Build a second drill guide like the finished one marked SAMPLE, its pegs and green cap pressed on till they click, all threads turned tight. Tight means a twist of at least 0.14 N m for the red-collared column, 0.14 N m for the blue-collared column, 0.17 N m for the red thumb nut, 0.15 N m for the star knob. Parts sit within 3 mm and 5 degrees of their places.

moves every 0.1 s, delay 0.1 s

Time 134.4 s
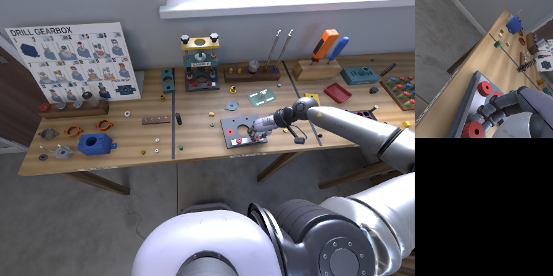C563 R548642325501600499402501518016t512525604i521554605m505554605r491536547e603568267 E494563

R498499500501525501500
Rt501510497
Rt501507498i499495499m500495498
R499499501500501500500t501508498
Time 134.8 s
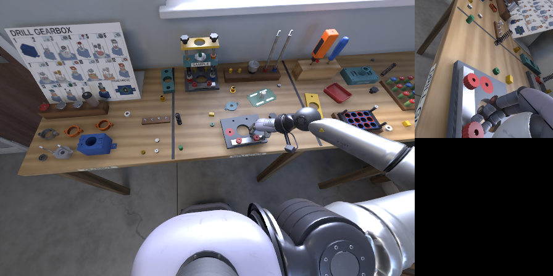C563 R547642325500600500411500546016t512524604i520554605m505553605r491536547e605572258 E494563

Rm500496499
Rt501508498i499496499
R499500500t500503499i500498499m500498499
Rt500499500i500501500m500500499
Rt500498500i500502500m500502500
Rt500497500i500503500m500503500
Rt500496500i500504500m500504500
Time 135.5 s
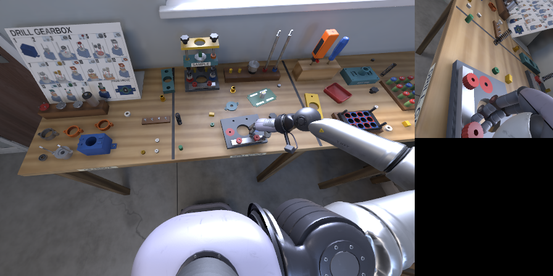C563 R547642325500600500412500547020t512522604i520555606m505554605r491536547e605572258 E494563

Rt500494500i500507500m500507500r500499503
Rm500506500r500499504
Rr500499504
R499499500r501499504
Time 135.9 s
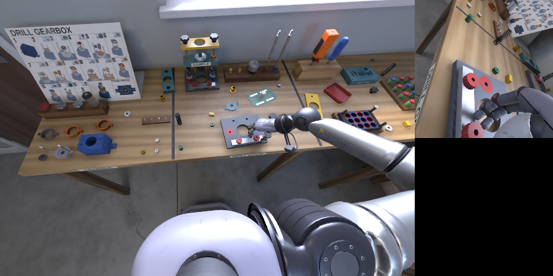C563 R547642325500600500412500547032t512517604i520562606m505561605r491535550e605572258 E494563

Rr501499504
R499499500500490500500m501501500
R499499500500475500500r500499502
R499500500500456500500e492488534
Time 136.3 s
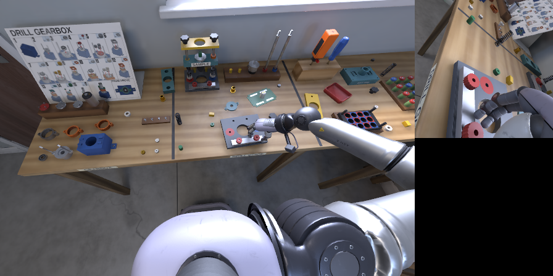C563 R547642325500600500409500542034t512516604i520563606m505562605r492534554e605572259 E494563

R499500500500440500500r500500501
R498499501500429500500e477487558
R497499501500424501500
R497499501500422501500i499500500
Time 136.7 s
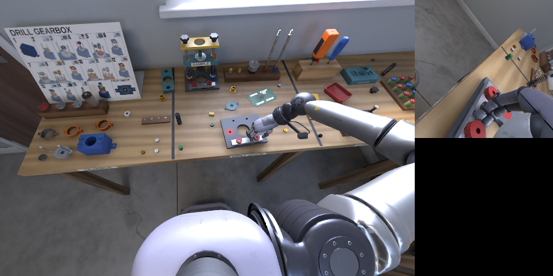C563 R548642325502600500402501480034t512516604i520563606m506563605r492534555e601567271 E494563

R497499500500421502500
R498499499499421501500
R498498499499421500500
R499498499499421500500
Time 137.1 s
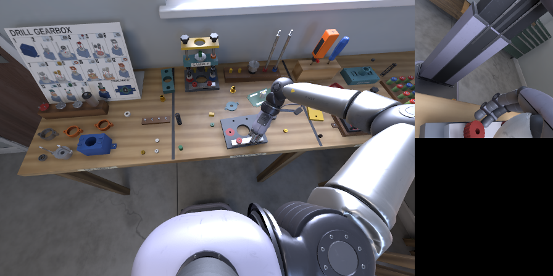C563 R547643325500600500451500413034t512516604i519563606m506563605r492534555e590565289 E494563

R499498500500422500500
R499499500500422500500e476493519
R499499500500422500500
R499499499500422499500
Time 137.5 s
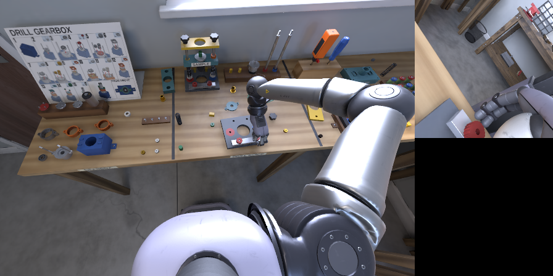C563 R547642325500600500535500406034t512516604i519563605m506563605r492534555e580562298 E494563

R499499500500422499500
R499499500500422499500
R499499500500421500500
R499499499500421500500e514487486
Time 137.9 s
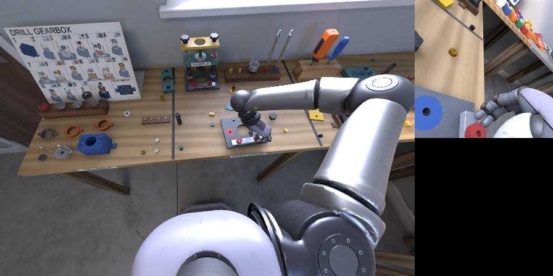C563 R547642325500600500594500465034t512516604i519563605m506563605r492534555e577558300 E494563

R499499499500421500500
R498499499500422500500
R498499499500422500500i501500500e538494460
R498498499500422499500
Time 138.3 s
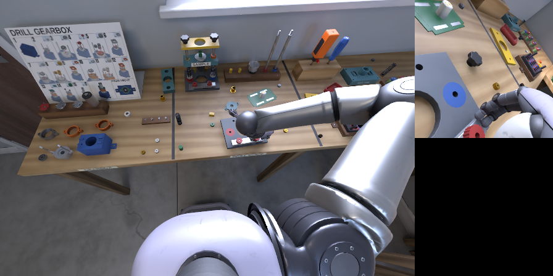C563 R548643325499600500587501549034t512516604i519563605m506563605r492534555e582554295 E494563

R498498498501421499500
R498498498501422500500
R496499499501423500500
R495499499501429500500
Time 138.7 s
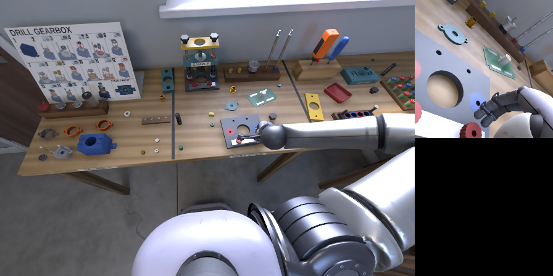C563 R548642325500600498521502598034t512516604i520563606m506563605r492534555e596554277 E494563

R496499500502437500500
R499499500501454500500
R500499499
R500499499500488501500
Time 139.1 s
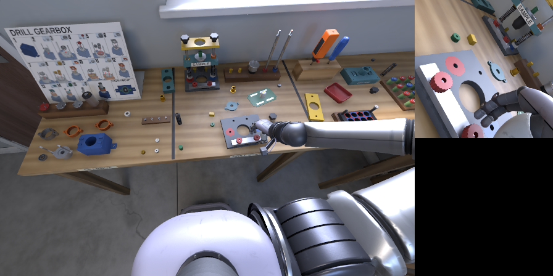C563 R547642325500600500458500591034t512516604i520563606m506563605r492534555e598547269 E494563

hold
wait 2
Rt501501500i500498500m500499500
Rt501509500i500494500m500491500
Rt500511500m500490500
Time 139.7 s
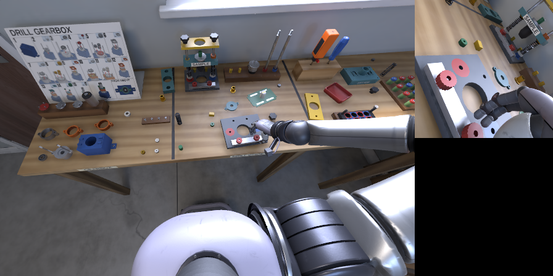C563 R547642325500600500452500588034t512516604i520562606m506563605r492534555e597544270 E494563

Rt500504500i500494500m500495500
Rm500498500
Rt500504499i499498499m499499499
R499500500t501509498i499497499m499497499r500500498
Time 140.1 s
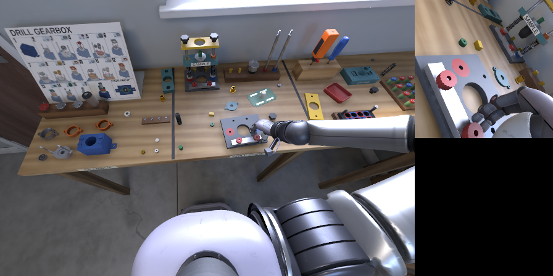C563 R547642325500600500452500588021t512521605i520555605m506554605r492534555e597544270 E494563

Rt501513497i499496499m499495498
Rr500500497
R499499500500509499500t501512497i499495499m500494498
R499499501500523499500i499494499r500500498
R498499501500541499500r500500498
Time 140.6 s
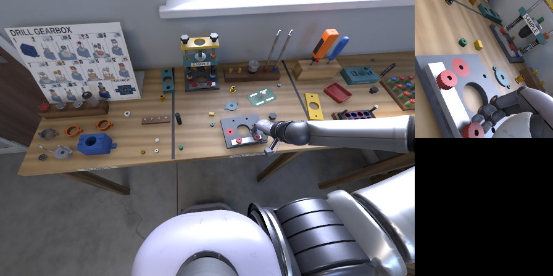C563 R547642325500600500453500589017t513524604i519554605m505553605r492534553e597545270 E494563

R500499500500557500500t501513496r500500498e508535507
R501499500500568500500i500496498r500500498e492522531
R501499500500574500500
R499499500501577499500r500500498
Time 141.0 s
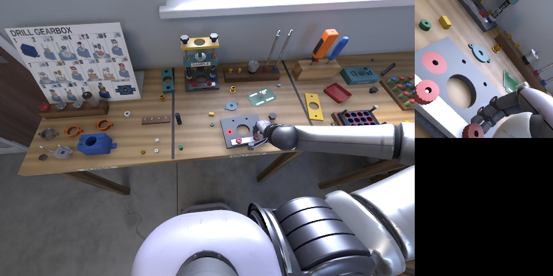C563 R547642325500600499505501600017t512523604i519553605m505553605r492534550e599554272 E494563

R499499500501578499500
R498499500501578499500
R498499500501579499500i499497499r500501499
R498499500500579499500
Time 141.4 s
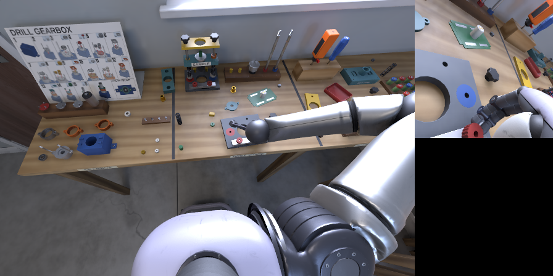C563 R548642325499600499571501571017t512523604i520552604m505552605r492534549e587553290 E494563

R498499500500579499500e476515524
R498499500500579499500
R499499500500579500500r499501499
R499499500500579500500
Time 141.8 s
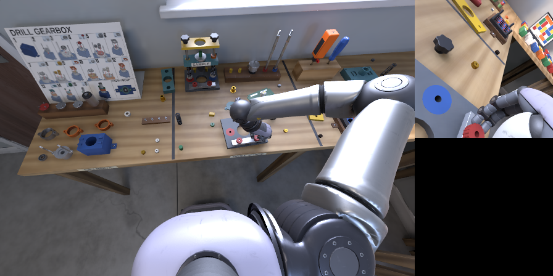C563 R548642325500600500598500482017t511523604i520552604m505553605r492535548e578558299 E494563

R499499500500579500500
R499499500500579500500t504512497
R499499500500580500500
R499499500500579500500
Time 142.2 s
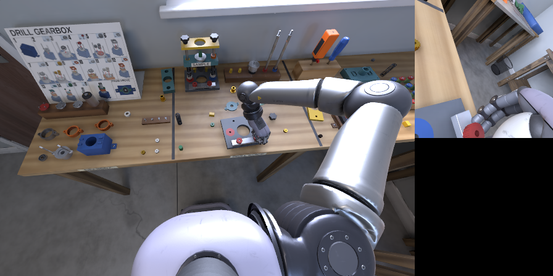C563 R547642325500600500550500414017t512524604i520553604m505553605r491536547e578562300 E494563

R499499500500579500500
R500499500500579500500
R500499500500579500500e538510459
R500499500500579500500
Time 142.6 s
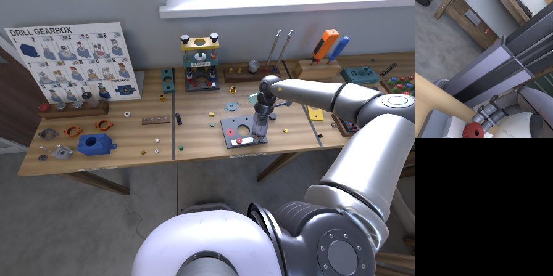C563 R547642325500600500467500406017t513524604i520553605m505553605r491536547e586564293 E494563

R500499500500579500500
R500499500500579500500
R500499500500579500500
R499499500501574501500
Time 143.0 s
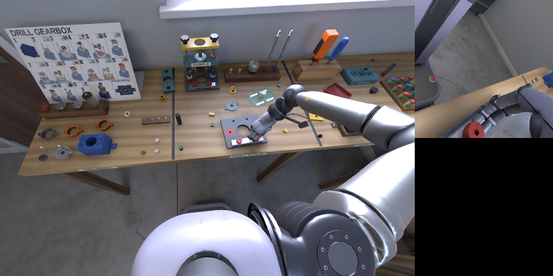C563 R547643325501600500407501464017t513525604i520554605m505554605r491536547e598567277 E494563

R499499500501564501500t500510497i499493498m500492497
R498499500502548502500
R498499500501529501500
hold
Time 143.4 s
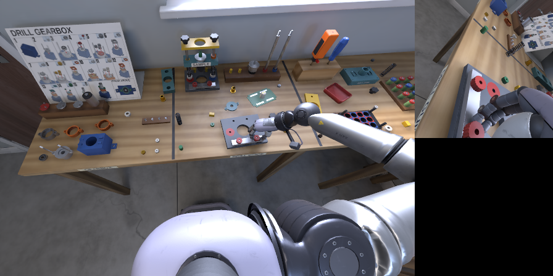C563 R548643325501600499407501536016t513525604i520554605m505554605r491536547e605571261 E494563

hold
R499499500501501500500
Ri499495499
hold
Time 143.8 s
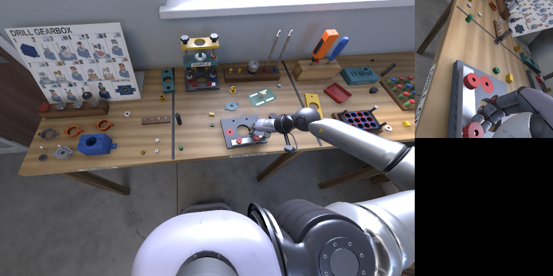C563 R547643325500600499412500547017t513524604i520553605m505553605r491536547e605572258 E494563

hold
Rt501506499i500497499m500497499
Rt499500500i500500499m500499500
Rt500499500i500502500m500502500
Rt500498500i500503500m500503500
Rt500497500i500504501m500504500
Rt500494500i500506500m500507500r500499502
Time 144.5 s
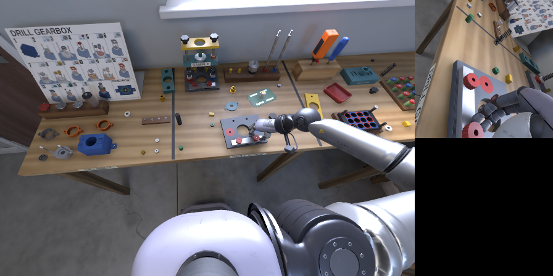C563 R547643325500600500412500547021t513522604i520556605m505556605r491536547e605572258 E494563

Rr500498505
Ri500504500r501498506
Rr501499505
Rr500500504
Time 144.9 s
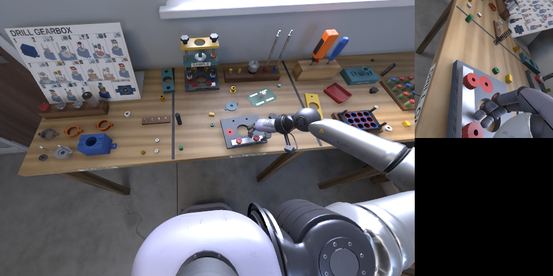C563 R547643325500600500412500547032t512517604i520561605m505562605r491534552e605572258 E494563

R499500500500492500500i500501500
R499500500500479500500
R499500500500461500500r500500501
R499500500499444499500
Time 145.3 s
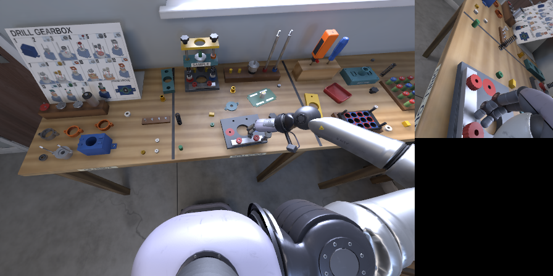C563 R547643325500600500407500536034t512516604i520562605m505562605r491534555e605571260 E494563

R499499501500432500500e479487556
R498499501500425501500
R498499501500422502500
R497499500500421501500
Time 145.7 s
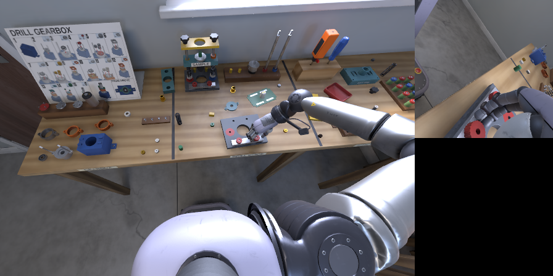C563 R548643325501600500406501465034t512516604i520563605m505562605r491534556e600567275 E494563

R498498500499422501500
R498498500499422500500
R499499500499422500500
R499499499500422500500e469494528
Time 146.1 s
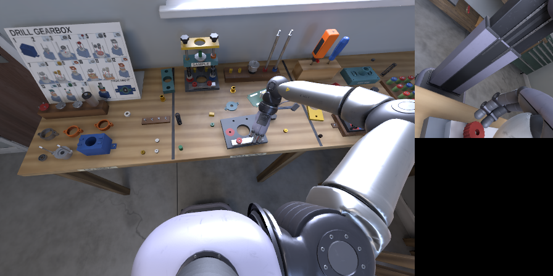C563 R547642325500600500456500410034t512516604i520563605m505562605r491534556e588564291 E494563

R499499499500422500500
R499498499500422500500
R499498500500422499500
R499499500500422499500e491488505
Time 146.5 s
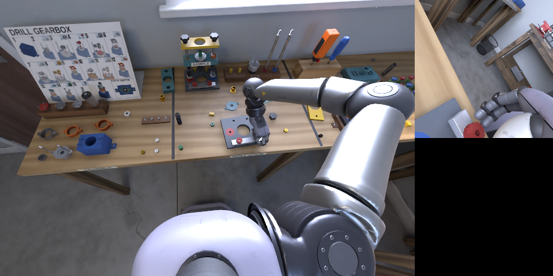C563 R547642325499600500549501413034t512516604i520563605m505562605r491534556e579562299 E494563

R499499500500422499500
R499499500500423500500
R499499499500423500500
R499499499500423500500e520488481
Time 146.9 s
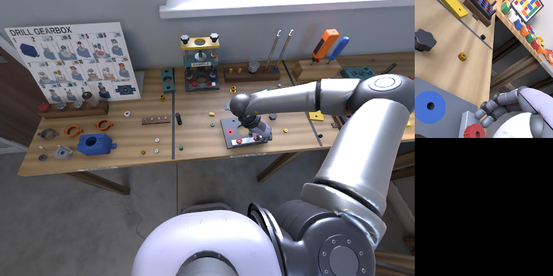C563 R548643325500600500598500479034t512516604i520563605m505562605r491534556e577558300 E494563

R498499499500422499500
R498499499500422499500
R497498499500427499500
R497498499500436500500e537500455
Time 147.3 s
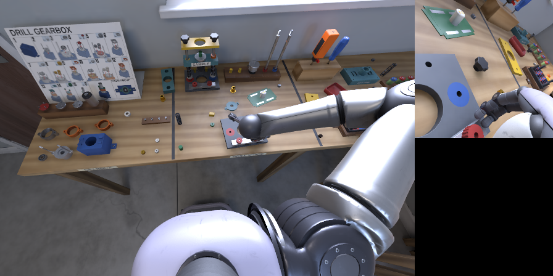C563 R548643325500600500580500560034t513516604i520563605m505562605r491534556e584554293 E494563

R497498499501452500500
R497499499501471500500
hold
hold
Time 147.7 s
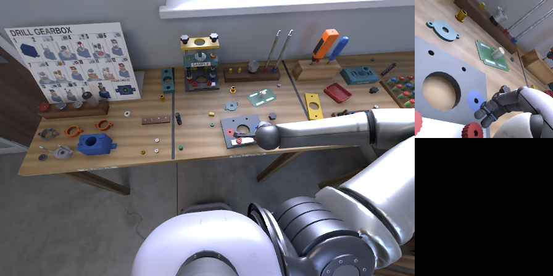C563 R547642325500600500541500591034t513516604i520563605m505562605r491534556e594554281 E494563

hold
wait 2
Rt500508500i500492500m500492500
Rt500503500i500499500m500499500
Rt501509498i499497499m500496499r500500499
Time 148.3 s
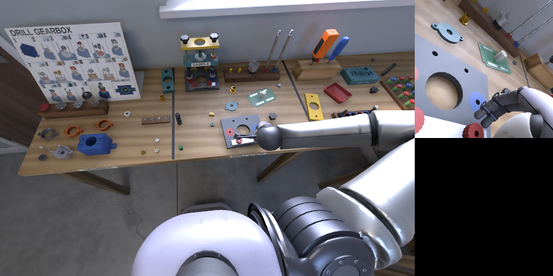C563 R547642325500600500539500592031t513517604i520561605m505561605r491534556e595554280 E494563

Rt500504500i500495500m500495500r501500500
Ri500496500m500496500
Rt500497501m500496501
Rt500501500m500499500
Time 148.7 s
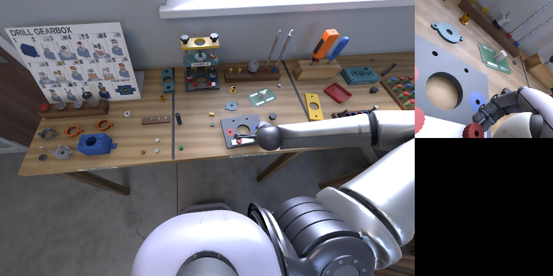C563 R547642325500600500539500592020t513522604i520556605m505555605r492534555e595554280 E494563

Rt500508498i500497500m500497499r499500499
Rt501515496i499495499m500495497r499500497
Rt501513497
R500499500500507500500t501513497i499495499m499493498
R501499500500519500500r500500498
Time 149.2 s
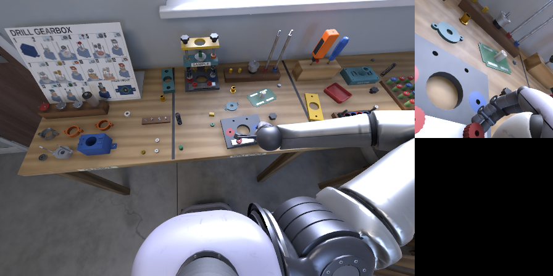C563 R547642325500600500539500592017t513524604i519553605m506554604r491534553e595554280 E494563

R501499500500536499500t500514496r500500498
R501499500500552499500t500516495i499494498m500492497r500500498
R501499500500563499500t500518494i499493498r500500498
R500499500500569499500r500501498e468509536
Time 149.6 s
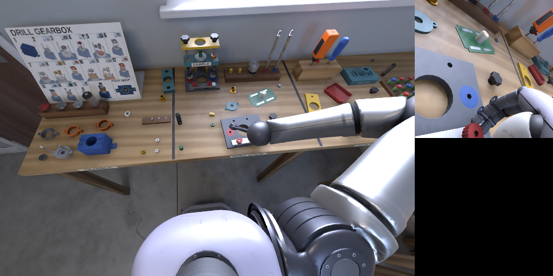C563 R548642325500600500571500570016t513524605i519552605m505552605r491534551e590553287 E494563

R500499499500571499500i499495498r500501498
R500499499500572499500
R500499499500572500500t502519494r500501498
R500499499500572500500
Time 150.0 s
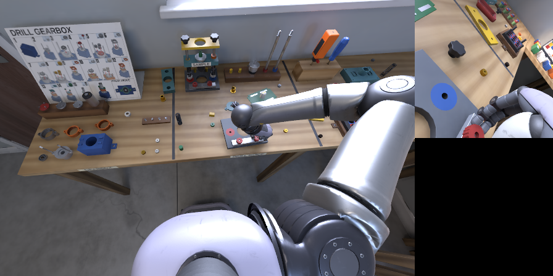C563 R548643325500600500600500501016t512523605i519551604m505552605r491535548e580556297 E494563

R499499499500572500500
R499499499500573499500
R499499499500569499500
R499499499500562500500
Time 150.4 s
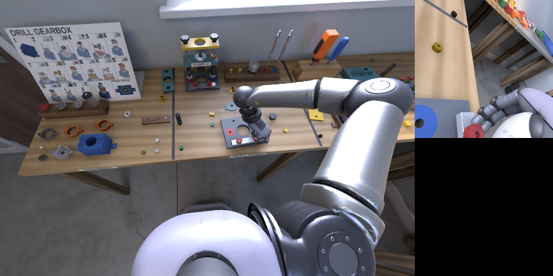C563 R548643325500600500571500430016t511524604i519552604m505553605r491536547e577560300 E494563

R499499499500556500500
R499499499500551500500
R499499499500549500500e517510487
R499499500500549500500
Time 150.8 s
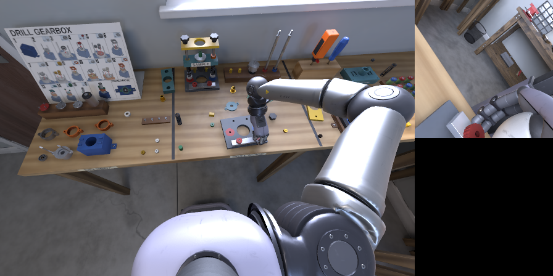C563 R548643325500600500517500401016t512525604i519552605m505554605r491536547e580563298 E494563

R500499500500549500500t503517494i500494498m499490496
R499499500500549500500
R499499500500548500500
R499499500500548500500
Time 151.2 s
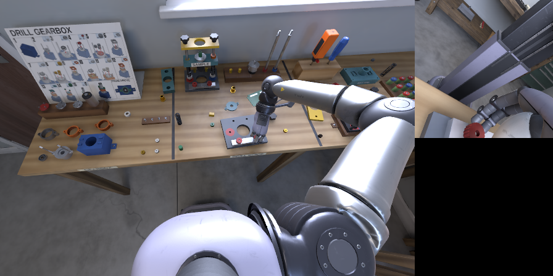C563 R548643325500600500464500407015t512525604i520553605m504554605r491536547e586565293 E494563

R499499500500548500500
R499499500500548500500
R499499500500541500500
hold
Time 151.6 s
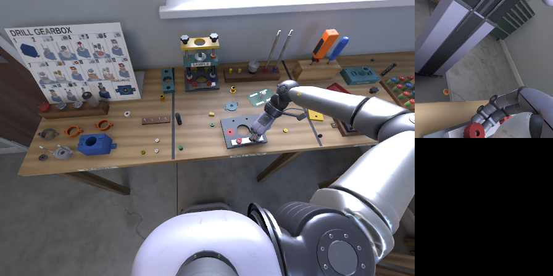C563 R547643325501600500422500437015t511526604i521553605m504554605r491536547e593566285 E494563

R499499500500513501500
Rt506515495i498493498
hold
hold
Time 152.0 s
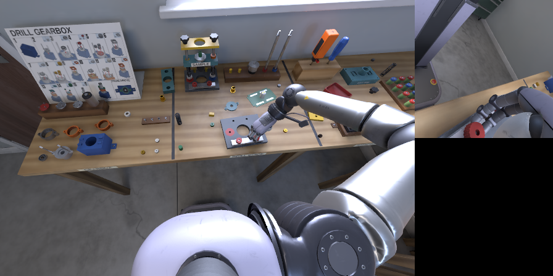C563 R547643325500600500413500451014t510526604i521553605m504554605r491536547e596567281 E494563

Rt505511497i498495499m500492497
Rt502504499i499498499m500497499
Rt500499500i500501500m500501500
Rt500498500i500502500m500502500
Rt500497500i500503500m500503500
Rt500496500i500504500m500504500
Rt501493500i499508500m500507500r500499504
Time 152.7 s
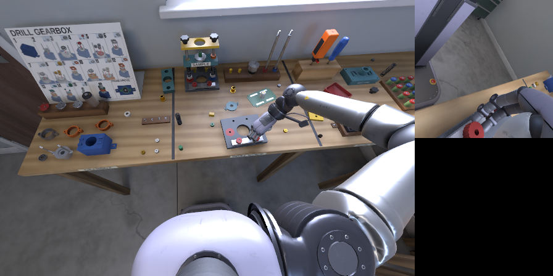C563 R547642325500600500413499451021t510523604i521556605m504557606r491536547e596567280 E494563

Rt502494500i499508500m501505499
Rt503496500i499504500r500499505
Rm501501500r500499504
Rr500499504
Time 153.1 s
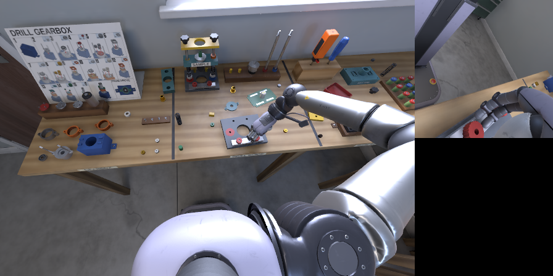C563 R547643325500600500413500451033t512517604i520563605m505562605r491535552e596567280 E494563

hold
hold
Rt500499501
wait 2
Rt500508500i500493500m500492500
Rt500513500i500489501m500488500
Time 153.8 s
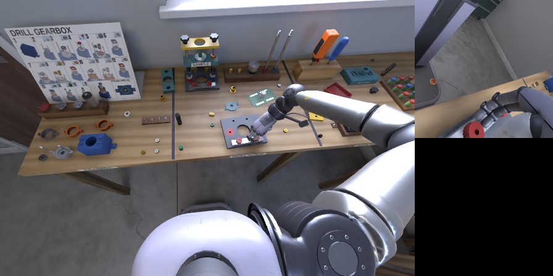C563 R547643325500600500413500451034t512516605i520563605m505563605r491534555e596567280 E494563

Ri500489501m500489500
Rt501505499i499499500m500498499
Rt502512495i499496497m500495496r500500499
Rt503523490i498491495m500490494r500500497
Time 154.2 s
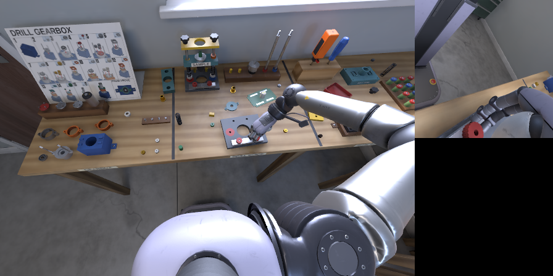C563 R547642325500600500413500451018t512524605i521555606m505554606r491534555e597567280 E494563

Rt503527488i498487495m499487494
hold
R499498499500506499500t503526488i498485495m499485494r500500498
R498498499500517499500r500500498
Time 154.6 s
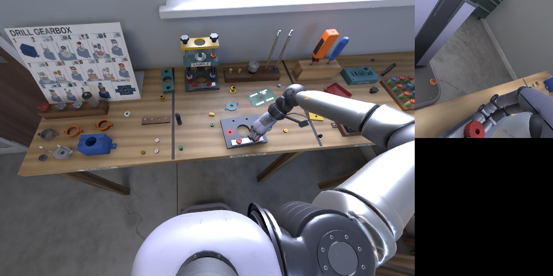C563 R547643325500600500413499451015t512527604i520555605m504554605r491534552e596567280 E494563

R498498500500527499500r500500498
R498498500501533500500
R498498500501535500500i497487496r500501498
R498498500501536500500
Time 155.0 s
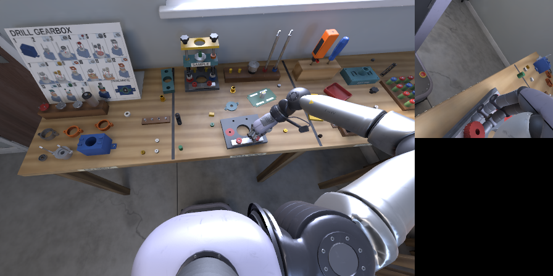C563 R547643325501600499405500467014t510527604i521554605m504554605r491534550e599567275 E494563

R498498500500537500500t509526488r500501498
R498498501500537500500
R499498501500537500500
R499498501500537500500t512527488r500501499
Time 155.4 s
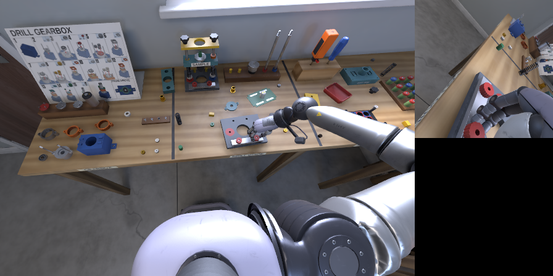C563 R547643325501600500401501511013t507527603i521553605m504554605r491535548e603569266 E494563

R499498501501531500500
R499498500501520501500
Rt514526488i496487495m501489494
R498498500500504500500
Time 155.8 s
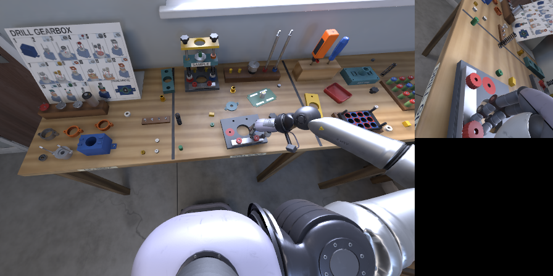C563 R547643325501600500410501544011t505528603i521553605m504552604r491536547e605572259 E494563

hold
Rt515526488i498485494m499491495
hold
Rm499494498
